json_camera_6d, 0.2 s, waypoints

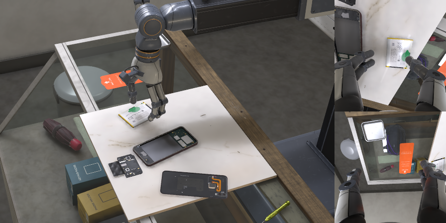R -93 -299 1576, -4 76 64, 39 60 -70, 126, tips 0 -75 146, 12 74 147, -12 74 147. L -61 -12 1445, -8 82 57, -66 -47 58, 68, tips 0 42 144, 12 -42 145, -12 -42 144. Camera 971, 4 -77 -64
{"right": {"position": [-0.093, -0.299, 1.576], "rotation": [0.920, -0.226, 0.321, 0.391, 0.603, -0.695], "gripper": 0.126, "thumb": [0.000, -0.075, 0.146], "index": [0.012, 0.074, 0.147], "middle": [-0.012, 0.074, 0.147]}, "left": {"position": [-0.061, -0.012, 1.445], "rotation": [-0.746, 0.326, -0.581, -0.661, -0.471, 0.585], "gripper": 0.068, "thumb": [0.000, 0.042, 0.144], "index": [0.012, -0.042, 0.145], "middle": [-0.012, -0.042, 0.144]}}

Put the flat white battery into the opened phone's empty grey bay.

{"right": {"position": [-0.094, -0.298, 1.577], "rotation": [0.920, -0.227, 0.321, 0.391, 0.603, -0.695], "gripper": 0.126, "thumb": [0.000, -0.075, 0.146], "index": [0.012, 0.074, 0.147], "middle": [-0.012, 0.074, 0.147]}, "left": {"position": [-0.072, -0.015, 1.457], "rotation": [-0.745, 0.398, -0.536, -0.666, -0.498, 0.555], "gripper": 0.068, "thumb": [0.000, 0.042, 0.144], "index": [0.012, -0.042, 0.145], "middle": [-0.012, -0.042, 0.144]}}
